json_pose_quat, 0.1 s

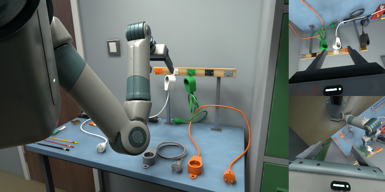R 513 101 637, 0 0 -100, 0 100 0, 128. L 541 450 339, 57 56 -60, -70 71 0, 90. Camera 149 -390 494, 33 90 -28, 93 -36 -5
{"right": {"position": [0.513, 0.101, 0.637], "rotation": [0.001, 0.000, -1.000, 0.001], "gripper": 0.128}, "left": {"position": [0.541, 0.450, 0.339], "rotation": [0.413, -0.340, 0.827, 0.172], "gripper": 0.090}}

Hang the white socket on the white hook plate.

{"done": true}
